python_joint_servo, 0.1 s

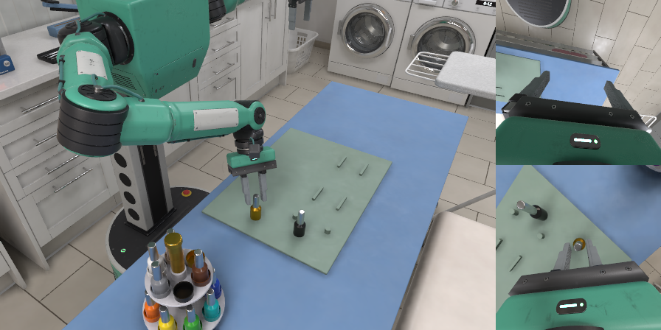R joints 96 41 -114 119 -116 82 124, 537 -210 74, 29 -25 -93, -65 -76 0, 30. L joints 110 91 -81 133 110 -111 45, 338 422 309, 1 0 -100, 0 100 0, 110. Torso joints 611. Base. Camera 881 -823 721, -41 68 -61, 85 52 1
right.servo_j([1.677, 0.707, -1.996, 2.076, -2.020, 1.424, 2.160])
right.gripper.move(0.030)
left.servo_j([1.920, 1.594, -1.411, 2.316, 1.918, -1.939, 0.786])
left.gripper.move(0.110)
torso.move(0.611)
base.move(0.000, 0.000, 0.000)

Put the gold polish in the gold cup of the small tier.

right.servo_j([1.661, 0.701, -2.012, 2.068, -2.043, 1.406, 2.171])
left.servo_j([1.918, 1.597, -1.413, 2.319, 1.914, -1.935, 0.784])
torso.move(0.613)
